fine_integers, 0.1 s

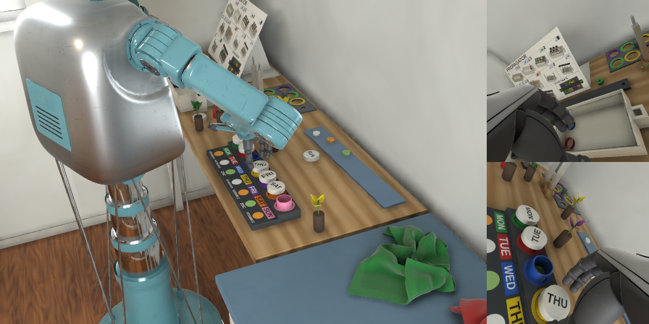R 329 -214 78, 0 0 -100, 98 22 0, 54, tips 15 12 124, 21 81 125, 4 81 125. L 472 400 243, 0 0 -100, -100 -8 0, 47, tips 15 -16 125, 21 -78 126, 4 -78 126. Base. Camera -688 -1311 983, 56 64 -52, 72 -69 -8
32923,-21434,7828,-19611,-24509,-38,5401,1488,1169,12446,2131,8056,12529,400,8082,12549,47159,39958,24326,23110,-21247,-32,4714,1509,-1572,12478,2108,-7753,12582,394,-7819,12552,0,0,0

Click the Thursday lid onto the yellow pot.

30625,-21880,7328,-19610,-24504,-34,5374,1488,1273,12446,2126,8112,12525,405,8097,12547,47147,39954,24328,23111,-21247,-34,4696,1537,-1500,12476,2111,-7734,12580,398,-7779,12546,-10,-15,-1
